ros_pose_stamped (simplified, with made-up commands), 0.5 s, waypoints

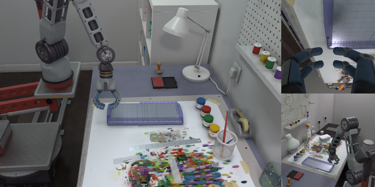R 599 -313 73, -2 -37 -93, 100 -4 0, 22, tips 18 -19 131, 18 19 130, -18 19 130, -18 -19 130. Base. Camera 677 -1245 853, 7 80 -60, 100 -7 2
pose: {position: {x: 0.5988, y: -0.3132, z: 0.0729}, orientation: {x: 0.707, y: 0.681, z: -0.137, w: 0.131}}
gripper: {position: 0.0223}
thumb: {thumb_x: 0.0184, thumb_y: -0.0191, thumb_z: 0.1307}
index: {index_x: 0.0184, index_y: 0.0192, index_z: 0.1302}
middle: {middle_x: -0.0184, middle_y: 0.0192, middle_z: 0.1302}
ring: {ring_x: -0.0184, ring_y: -0.0193, ring_z: 0.1304}
base: {forward: 0.0000, left: 0.0000, turn_left: 0.000}

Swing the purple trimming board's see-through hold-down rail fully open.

pose: {position: {x: 0.5975, y: -0.3148, z: 0.0306}, orientation: {x: 0.707, y: 0.682, z: -0.137, w: 0.128}}
gripper: {position: 0.0228}
thumb: {thumb_x: 0.0184, thumb_y: -0.0195, thumb_z: 0.1302}
index: {index_x: 0.0184, index_y: 0.0194, index_z: 0.1303}
middle: {middle_x: -0.0184, middle_y: 0.0194, middle_z: 0.1303}
ring: {ring_x: -0.0184, ring_y: -0.0194, ring_z: 0.1298}
base: {forward: 0.0000, left: -0.0002, turn_left: 0.000}
